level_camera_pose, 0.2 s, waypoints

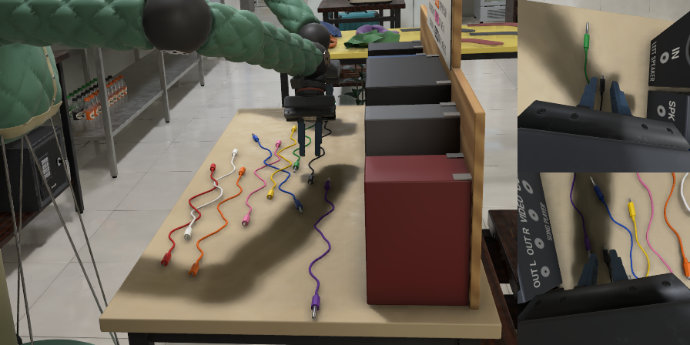R 80 495 1580, -8 86 -50, -99 0 15, 23. L 154 495 2078, 14 87 48, 96 0 -29, 25. Base. Camera 567, -2 32 95, 100 7 0
R520624645492586450401500515023 L538624770514587548596500471025 B500500500

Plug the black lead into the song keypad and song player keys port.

R520624644 L539624770515586548595500470025
